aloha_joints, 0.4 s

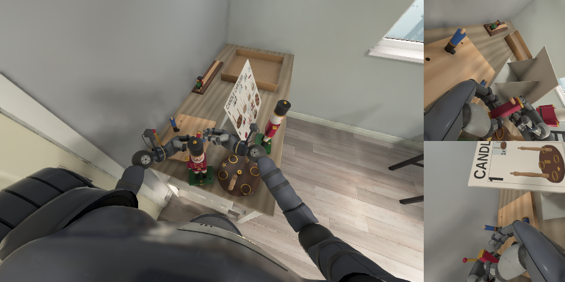R joints 20 11 -44 91 79 -35 56, 461 152 196, -29 95 8, 84 29 -45, 29, tips 14 25 125, 24 69 126, 7 69 126, -9 40 66, -22 39 59. L joints -25 16 11 122 64 -44 58, 429 197 165, 38 -91 -15, -80 -41 44, 15, tips 15 -31 124, 24 -61 125, 7 -61 125, -10 -43 56, -22 -41 51. Torso joints 796. Base. Head 17 56. Camera 118 21 695, 53 16 -83, 29 -96 0
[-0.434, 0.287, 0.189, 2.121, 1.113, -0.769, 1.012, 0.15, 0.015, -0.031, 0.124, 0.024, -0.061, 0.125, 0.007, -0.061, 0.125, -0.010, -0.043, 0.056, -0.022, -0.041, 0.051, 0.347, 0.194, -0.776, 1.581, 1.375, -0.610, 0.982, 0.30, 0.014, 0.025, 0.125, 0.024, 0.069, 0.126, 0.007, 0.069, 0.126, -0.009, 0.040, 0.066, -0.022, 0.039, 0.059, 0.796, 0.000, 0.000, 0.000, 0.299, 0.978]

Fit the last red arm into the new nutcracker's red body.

[-0.432, 0.286, 0.188, 2.120, 1.110, -0.769, 1.013, 0.01, 0.017, -0.048, 0.119, 0.023, -0.053, 0.122, 0.006, -0.053, 0.122, -0.010, -0.044, 0.055, -0.021, -0.041, 0.051, 0.352, 0.146, -0.804, 1.564, 1.314, -0.592, 1.023, 0.15, 0.015, 0.033, 0.125, 0.024, 0.061, 0.126, 0.007, 0.062, 0.126, -0.009, 0.040, 0.066, -0.022, 0.039, 0.059, 0.796, 0.000, 0.000, 0.000, 0.299, 0.978]
